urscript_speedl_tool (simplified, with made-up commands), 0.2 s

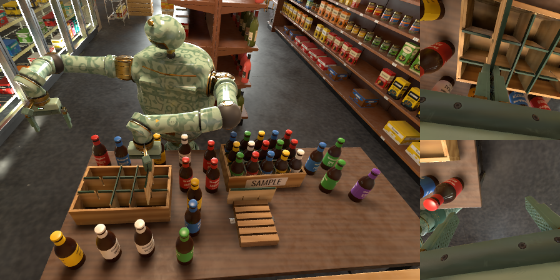R -610 629 745, 1 100 0, -97 1 -26, 110. L -197 687 593, 0 100 0, -100 0 -8, 3. Base. Camera 898, 4 66 75, 100 -6 0

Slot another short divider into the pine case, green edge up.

right: speedl(in_tool([0.000, 0.000, 0.000, 0.00, 0.00, 0.00]), a=5)
right: rq_move(0)
left: speedl(in_tool([0.002, -0.001, 0.090, 0.00, 0.00, 0.00]), a=5)
left: rq_move(255)
set_base([0.000, 0.000, 0.00])
